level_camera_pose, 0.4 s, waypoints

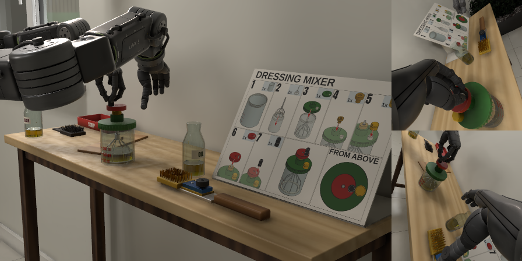R -105 184 1165, 1 100 10, 5 -10 99, 81, tips 13 -25 94, 17 104 95, 3 104 96, -11 105 93, -24 99 76. L -228 212 1404, 6 100 0, -95 5 31, 6, tips 12 -30 104, 21 -47 105, 4 -50 105, -9 -36 47, -18 -35 43. Base. Camera 394, 0 21 98, 100 -1 0
R474546541501600510505490599081t500500500i500500500m500500500r500500500l500500500 L443553601506600500405505531006t500500500i500500500m500500500r500500500l500500500 B500500500

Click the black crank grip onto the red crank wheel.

R474546542501600510505490599081l500501499 L443556601505600500405504531000t503479491i497510496m500512495r500501500
